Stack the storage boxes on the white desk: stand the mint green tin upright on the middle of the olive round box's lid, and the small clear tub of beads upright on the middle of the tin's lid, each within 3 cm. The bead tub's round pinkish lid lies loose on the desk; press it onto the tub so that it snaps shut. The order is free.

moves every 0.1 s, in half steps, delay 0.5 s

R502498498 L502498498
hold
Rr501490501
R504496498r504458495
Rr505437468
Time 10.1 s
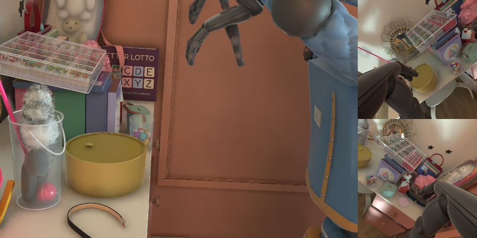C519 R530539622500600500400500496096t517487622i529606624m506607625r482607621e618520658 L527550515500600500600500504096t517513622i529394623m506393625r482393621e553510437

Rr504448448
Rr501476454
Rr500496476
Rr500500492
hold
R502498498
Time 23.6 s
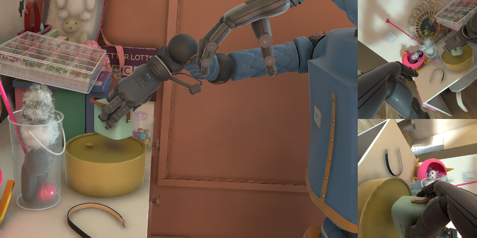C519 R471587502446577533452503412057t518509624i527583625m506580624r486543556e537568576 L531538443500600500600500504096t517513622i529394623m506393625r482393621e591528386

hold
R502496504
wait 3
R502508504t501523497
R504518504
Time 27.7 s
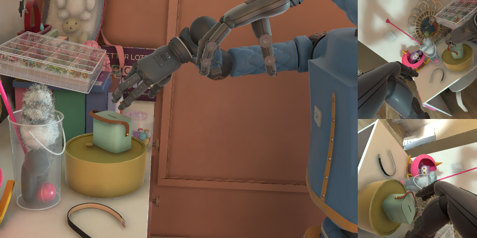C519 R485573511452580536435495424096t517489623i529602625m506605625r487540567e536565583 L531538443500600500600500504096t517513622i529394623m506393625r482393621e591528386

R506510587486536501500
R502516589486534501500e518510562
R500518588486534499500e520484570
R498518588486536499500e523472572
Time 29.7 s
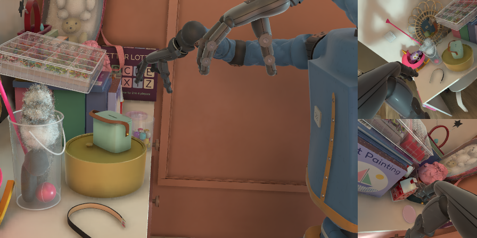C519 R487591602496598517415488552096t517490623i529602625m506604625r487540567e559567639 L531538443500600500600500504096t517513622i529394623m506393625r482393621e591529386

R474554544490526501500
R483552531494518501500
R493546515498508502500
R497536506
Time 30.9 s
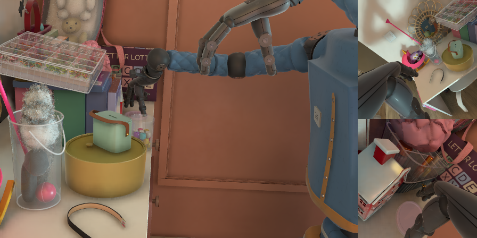C519 R473619625500600500446500584096t517490623i529602625m506604625r487540567e559576636 L531538443500600500600500504096t517513622i529394623m506393625r482393621e591529386

hold
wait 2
R502498500
R502502500
R504506502498502500500
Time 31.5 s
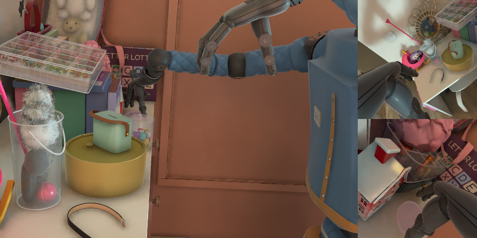C519 R473619624500600500446500584096t517490623i529602625m506604625r487540567e559577635 L531538443500600500600500504096t517513622i529394623m506393625r482393621e591529386

R504508502
R502508500
R502508498
R502508500
R502508500
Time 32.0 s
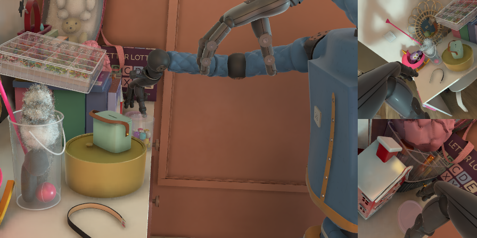C519 R473620624500600500447500585096t517490623i529602625m506604625r487540567e559577635 L531538443500600500600500504096t517513622i529394623m506393625r482393621e591529386

R502508500e498498498
R502496500e496500496
R502496500
hold
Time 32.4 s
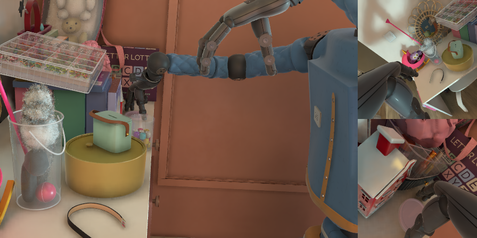C519 R473622624500600500447501585096t517490623i529602625m506604625r487540567e559578635 L531538443500600500600500504096t517513622i529394623m506393625r482393621e591529386

hold
hold
hold
Rt500502501i500499500m500498500
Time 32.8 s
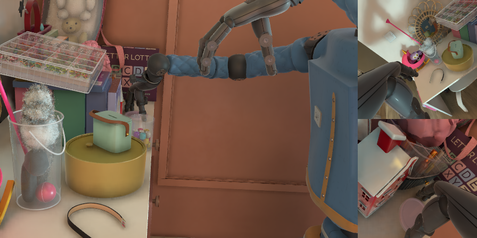C519 R473623624500600500447500585096t517490623i529602625m506604625r487540567e559578635 L531538443500600500600500504096t517513622i529394623m506393625r482393621e591529386

Rt500505501i500496500m500495500
Ri500497500
Rt500503500i500500499m500495500
Rt500504500i500502498m500495500
Rt500504500m500495500
Rt500504500m500495500
Rt500504500i500499499m500495500
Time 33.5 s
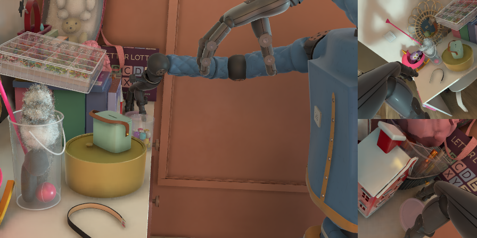C519 R473623624500600500447500585088t517494624i528596626m506601625r487540567e559578635 L531538443500600500600500504096t517513622i529394623m506393625r482393621e591529386

Rt500504500i500496500m500495500
Rt500499500i500495500m500501500
Ri500495500
Rt500503500i500499500m500499500
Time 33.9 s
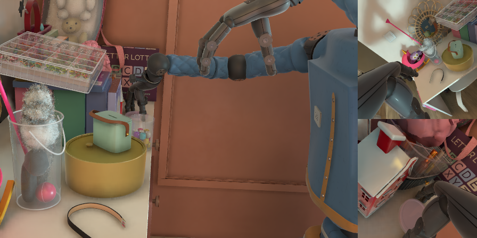C519 R473623624500600500447500585081t517499624i528596625m506596624r487540567e559578635 L531538443500600500600500504096t517513622i529394623m506393625r482393621e591529386

Rt500510501m500496500r500500499
Rt500514501i500498501m500494500r500500497
Rt500513501i500494501m500493500
Rm500492500r500500497
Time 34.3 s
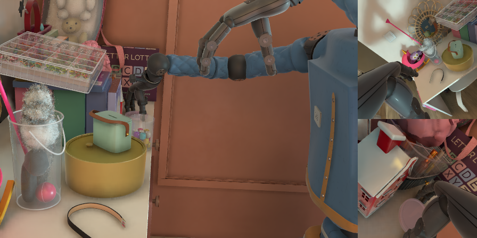C519 R473623624500600500447500585079t517499624i528593625m506594624r487540567e559578635 L531538443500600500600500504096t517513622i529394623m506393625r482393621e591529386

Rr500500497
Rr500500497
Rr500500497
R502492500
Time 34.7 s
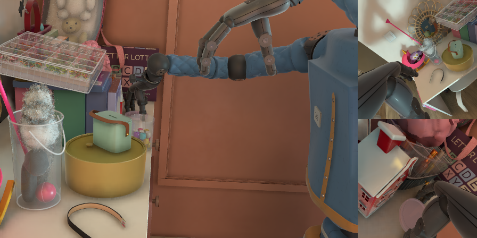C519 R473623624500600500447500585076t517502624i528594625m506594624r487540565e559578635 L531538443500600500600500504096t517513622i529394623m506393625r482393621e591529386

R502486500t501512501r500501497
R502474500
R502466500
R502472500t501512500m500493500r500501498
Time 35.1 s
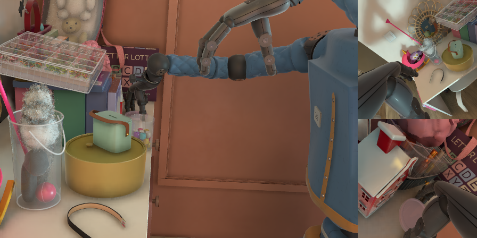C519 R473623624500600500447500585076t517502624i528594625m506594624r487540561e559578635 L531538443500600500600500504096t517513622i529394623m506393625r482393621e591529386

hold
hold
hold
hold
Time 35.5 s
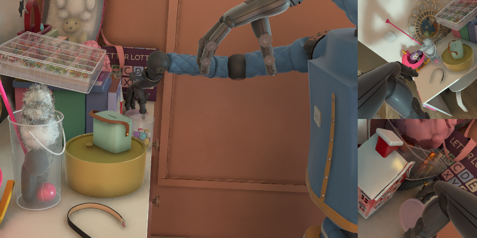C519 R473619624500600500447500585076t517501624i528593625m506594624r487541558e559577635 L531538443500600500600500504096t517513622i529394623m506393625r482393621e591529386

hold
hold
hold
hold
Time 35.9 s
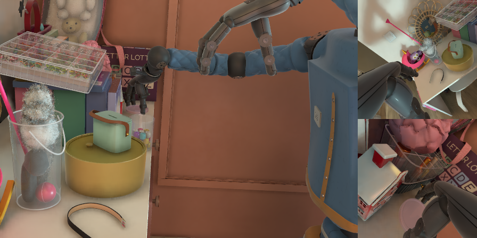C519 R473617624500600500447501585076t517501624i528593625m506594624r486542556e559576636 L531538443500600500600500504096t517513622i529394623m506393625r482393621e591529386

R511484489500486502500
R522472476500474504500
R527466470500468504500
R527466466500466504500
R525466464500464504500
R524468462500464502500
R522470462500466502500
R522470462500466504500
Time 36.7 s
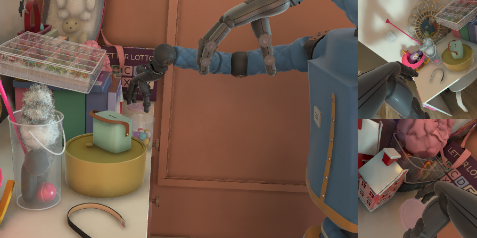C519 R477613620498600500434499575076t517501624i528593625m506594624r486542556e563575640 L531538443500600500600500504096t517513622i529394623m506393625r482393621e591529386

R520470460500466504500
R518470459500466504500e507486511
R516472457500464504500
R516474455500464502500
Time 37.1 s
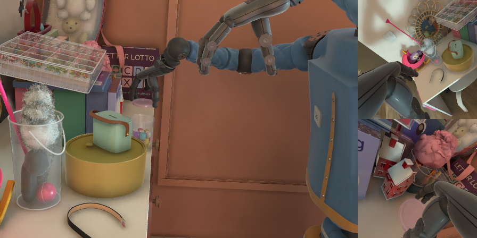C519 R481606612496600499416497555076t517501624i528593625m506594624r486542556e567573645 L531538443500600500600500504096t517513622i529394623m506393625r482393621e591529386

R516474455500466502500
R514474455500466504500
R512476453500464504500
R510478453500464504500
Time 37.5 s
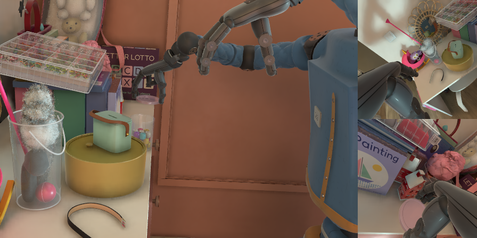C519 R485600603493600498405494531076t517501624i528593625m506594624r486542556e570571647 L531538443500600500600500504096t517513622i529394623m506393625r482393621e591529386

R511478451500466504500
R511478451500466504500
R511478451500466504500
R509480451500464504500t502512501r500501500
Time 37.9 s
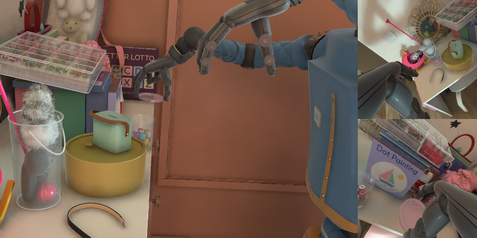C519 R488595593492600496400492504076t517501624i528593625m506594624r486542556e570570648 L531538443500600500600500504096t517513622i529394623m506393625r482393621e591529386

R506482452500464502500
R502486454500466502500
R496492451500466504500e478500480
R493496451500466504500
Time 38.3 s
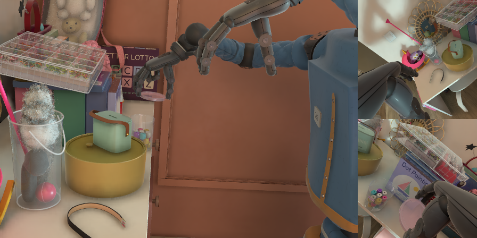C519 R489591582490599494403489478076t517501624i528593625m506594624r486542556e568569646 L531538443500600500600500504096t517513622i529394623m506393625r482393621e591529386

R489500451500466504500
R484506452500466504500
R486514460500468504500
R489520467500472504500
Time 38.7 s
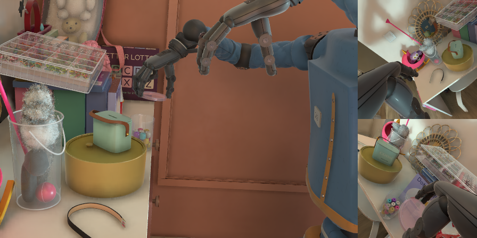C519 R489589571490599492413487453076t518501624i528593625m506594625r486543556e564569643 L531538443500600500600500504096t517513622i529394623m506393625r482393621e591529386

R494526479500484502500
R497526490t499512501
R500518498
hold
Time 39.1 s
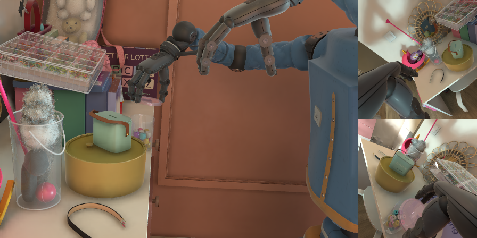C519 R486591561489599489428485432076t518501624i528593625m506594625r486543556e558571637 L531538443500600500600500504096t517513622i529394623m506393625r482393621e591528386

hold
hold
hold
R502502500500498500500
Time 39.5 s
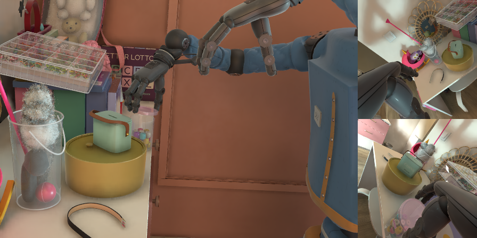C519 R485596557490599488433484427076t517501624i528593625m506594625r486543556e557574634 L531538443500600500600500504096t517513622i529394623m506393625r482393621e591528386

R500508500
R500510498
R502508500
R502504498
R498500498
R496498496
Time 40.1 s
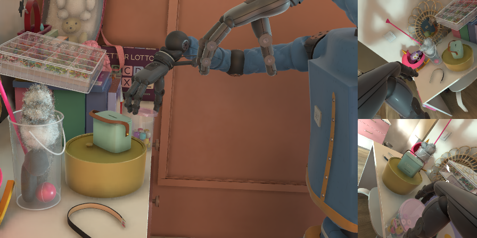C519 R485597557490599488434484427076t517501624i528593625m506594625r486543556e557574634 L531538443500600500600500504096t517513622i529394623m506393625r482393621e591528386

R497496494500500498500
R499498494507500495500
R498502496511500491500
R498502496513500489500
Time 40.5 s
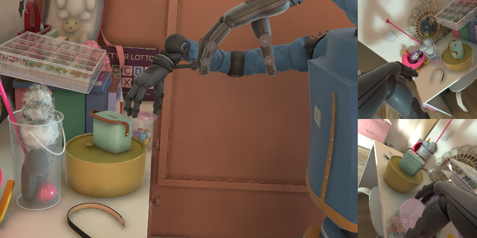C519 R484599557490599488434484427076t517501624i528593625m506594625r486543556e557575634 L531538443500600500600500504096t517513622i529394623m506393625r482393621e591528386

R498502498511500489500
R500500500509500493500
R504500500507500495500t501509500i500496500m500495500
Rt500503500i500499500m500498500
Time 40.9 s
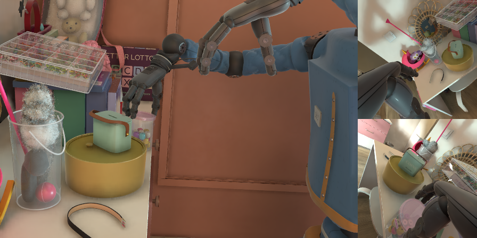C519 R483599556493599491433489426076t517501624i528593625m506594625r486543556e554574631 L531538443500600500600500504096t517513622i529394623m506393625r482393621e591528386

R502498500t500499500i500501500m500501500
Rt500499500i500501500
Rt500498500i500502500m500502500
Rt500498500i500503500m500503500
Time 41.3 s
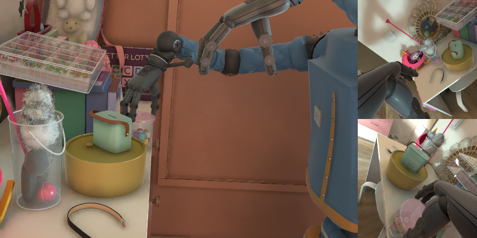C519 R483600556500600499433499426076t517501624i528593625m506594625r486543556e551572627 L531538443500600500600500504096t517513622i529394623m506393625r482393621e591528386

Rt500497500m500503500
Ri500502500m500503500r500499502
Rt500498500r500499505
Ri500501500r500499505
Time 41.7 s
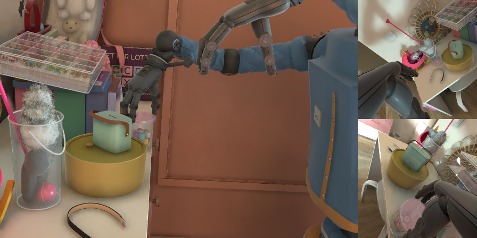C519 R483600556501600500433500426080t517499624i528595625m506595625r486543556e551572627 L531538443500600500600500504096t517513622i529394623m506393625r482393621e591528386

R502496502t500499500r500499505
R502488502r500499505
R502480500t500503500i500497500m500497500r500498505
R500476498i500498500m500499500r500499503
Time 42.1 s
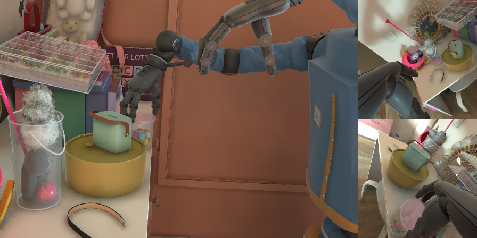C519 R483600556501600500433500426086t517496624i528598625m506599625r487542558e551572627 L531538443500600500600500504096t517513622i529394623m506393625r482393621e591528386

R500478498t500507501i500497501m500496500r500499500
R500486500500500502500t501500500i500499500m500499500r500500501
Rt500504500i500497500m500497500r500501500
Rt500498499i500500499m500499500r500500501
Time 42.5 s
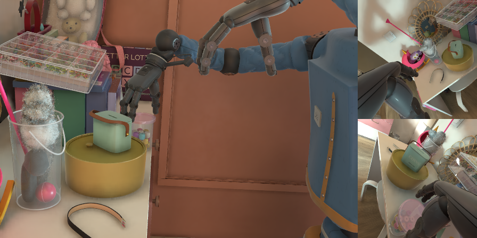C519 R483599556501600500433500426086t516496624i528598625m506599625r487541565e551571627 L531538443500600500600500504096t517513622i529394623m506393625r482393621e591528386

Rt500501500m500498500
Rt500506500i500498500m500495500r500500499
Rt500505500i499494500r500500501
Rt500509500i499489500m500491500r500500501
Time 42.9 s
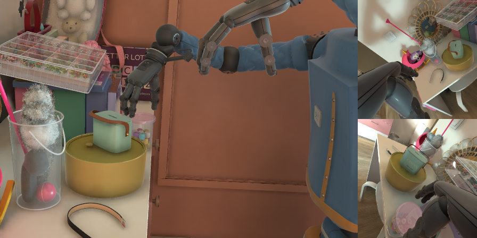C519 R483596556500600500433500426078t517501624i528594625m506595625r487540566e550570627 L531538443500600500600500504096t517513622i529394623m506393625r482393621e591528386

Rt500510500i499488500m500488500r500500501
Rt500510500i499488500m500488500
Rt500501500i500498500m500499500
Rt500505499i500497500m500498499r500500498
Rt500501500i500497500m500497500r500500499
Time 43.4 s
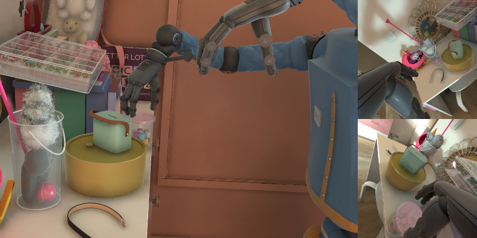C519 R483596556500600500433500426067t517506624i527589625m506589625r487540567e550570627 L531538443500600500600500504096t517513622i529394623m506393625r482393621e591528386

Rt500503500
Rt500502500i500498500m500499500
Rt500508499i500497499m500497499r500500499
Rt500501500i500499500m500499500r500500501
Rt500504500i500497500m500496500r500500499
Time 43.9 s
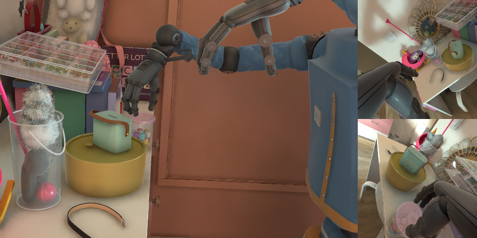C519 R483596556500600500433500426049t517514624i527580625m506581624r487540566e550570627 L531538443500600500600500504096t517513622i529394623m506393625r482393621e591528386

Rt500497501i500501501m500501501r500500501
Rt500498500
hold
R502498500
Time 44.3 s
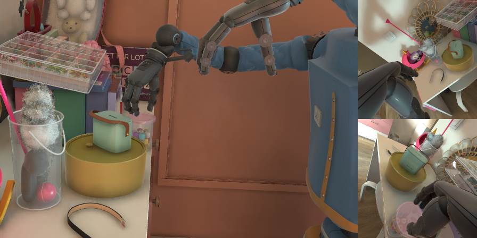C519 R483596556500600500433500426039t517519623i526575624m506575624r487540566e550570627 L531538443500600500600500504096t517513622i529394623m506393625r482393621e591528386

R502502500
R502506500
R500508500
R500508500
R502508500
R504508500
R504512500
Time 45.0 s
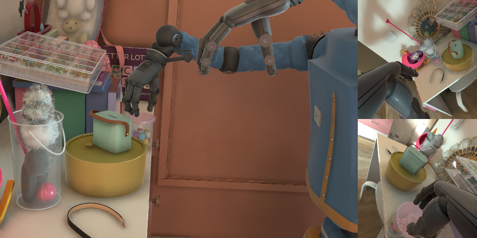C519 R483597555500600500433500426043t517517623i526576625m506577625r487540567e550571627 L531538443500600500600500504096t517513622i529394623m506393625r482393621e591528386

R502516502
R502520502
R504526502i500501500
R504530502
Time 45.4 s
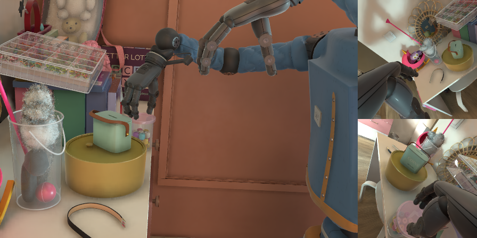C519 R483598555499600500433499426043t517517623i526576625m506577625r487540567e550572627 L531538443500600500600500504096t517513622i529394623m506393625r482393621e591528386

R504532502
R504538502t500502501i500502500m500501500
R504542504
R502500502500500500500i500503500
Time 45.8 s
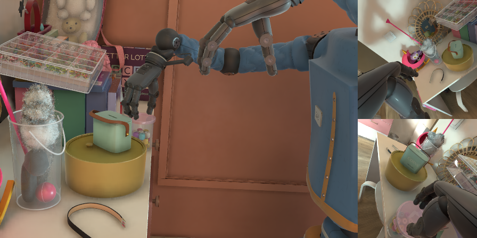C519 R482599555499600499433499426043t517516623i526575625m506576624r487540567e550572626 L531538443500600500600500504096t517513622i529394623m506393625r482393621e591528386

Rt501503501
R502500502498500502500i500502500
Ri500499500
Rt500502499i500499500
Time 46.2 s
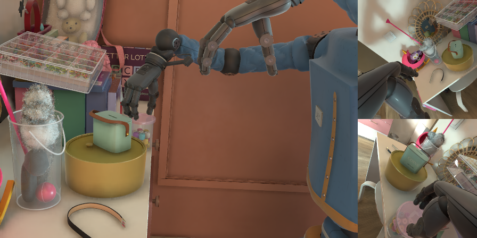C519 R482599555499600499433499426043t516515623i526575624m506576624r487540567e550572626 L531538443500600500600500504096t517513622i529394623m506393625r482393621e591528386

R504502500t500501499
R506500503500500500500t500497499i500503500m500503500
R507496507502500498500t500495499i500504500m500504500
R507494507
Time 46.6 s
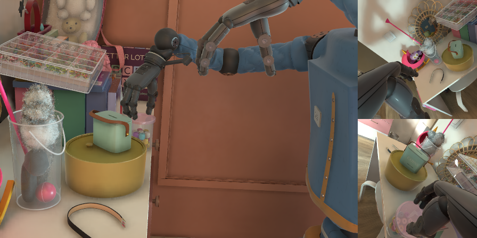C519 R482598555500600500433500426043t517517624i526578625m506577624r487540567e550572626 L531538443500600500600500504096t517513622i529394623m506393625r482393621e591529386

R506494505t500491500i501507500m500507500
Rt500488500i501511500m500512500
R502496500t500484501i501516500m500516500
Rt500484500i501513500m500515500
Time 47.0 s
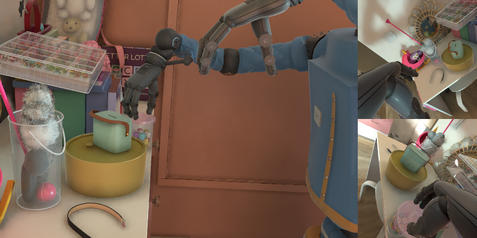C519 R483599556500600500433501426047t517516623i526579625m506579624r487540567e550572627 L531538443500600500600500504096t517513622i529394623m506393625r482393621e591528386

Rt500490500i501510500m500510500
hold
hold
R502500500
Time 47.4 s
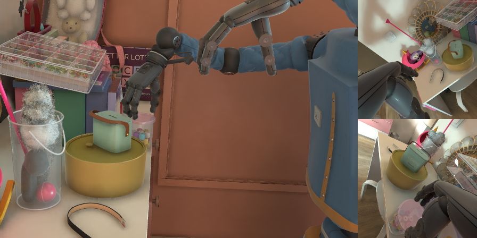C519 R483598556500600501433501426072t517503623i528591625m506591625r487540567e551571627 L531538443500600500600500504096t517513622i529394623m506393625r482393621e591528386

R502508500
R504516500
R504518502
R502514502
R502506500
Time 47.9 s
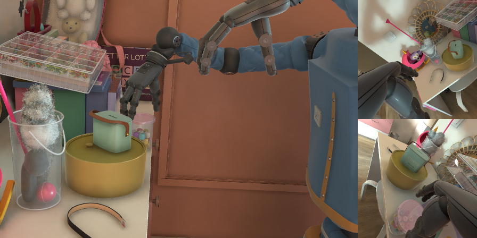C519 R483598556500600501433501426092t516493623i529601625m506601625r487540567e550571627 L531538443500600500600500504096t517513622i529394623m506393625r482393621e591528386

R502500500
R502498500
Rt500505500i500496500m500496500
Rt500506500i500495500m500495500
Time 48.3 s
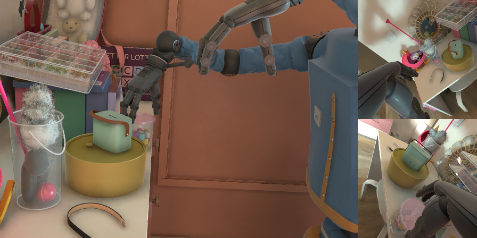C519 R483602556500600501433501426092t516493623i529601625m506601625r487540567e551573627 L531538443500600500600500504096t517513622i529394623m506393625r482393621e591528386

Rm500495500
Rt500504500i500496500m500495500
Rt500505500i500495500m500495500
Rt500505500m500495500
Rt500502500i500500501m500499500
Rt500507501i500498501m500498500r500500499
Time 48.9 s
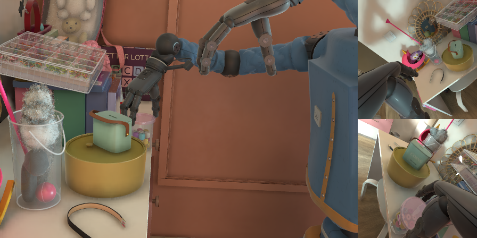C519 R483602556500600501433501426083t517498624i528597625m506597625r487540567e551573627 L531538443500600500600500504096t517513622i529394623m506393625r482393621e591528386

Rt501513501i500495501m500495500r500500497
Rt501514501i500493500m500493500
Rr500500497
Rr500500497
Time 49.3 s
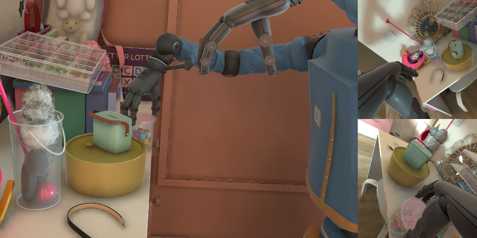C519 R483602556500600501433501426077t517500623i528594625m506594625r487540567e551573627 L531538443500600500600500504096t517513622i529394623m506393625r482393621e591528386

R502494500r500500497
R502488500t501514501r500500497
R502480500
R504472500r500501497
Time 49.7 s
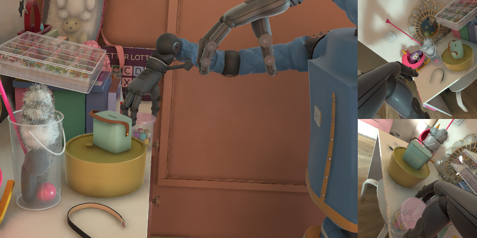C519 R483602556500600501433501426076t517502624i528594625m506594625r487540564e551573627 L531538443500600500600500504096t517513622i529394623m506393625r482393621e591528386

R506468501
R506466501
R506470501i500493501r500501498
R504482500
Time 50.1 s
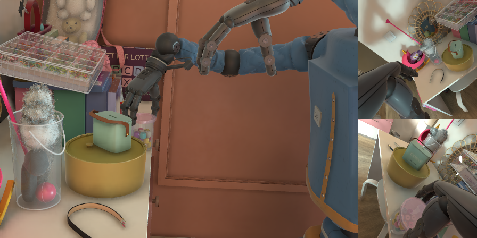C519 R483601556500600501433501426075t517502624i528594625m506594625r487540560e551573627 L531538443500600500600500504096t517513622i529394623m506393625r482393621e591528386

hold
hold
hold
hold
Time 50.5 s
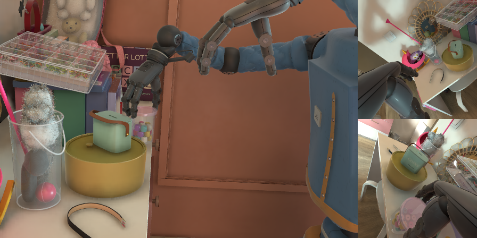C519 R484595556500600501433501426075t517502624i528594625m506594625r487541558e550570627 L531538443500600500600500504096t517513622i529394623m506393625r482393621e591528386

R503482488500504500500
R501464472500510500500
R500446454500514500500 L502498500
R499434442500518500500
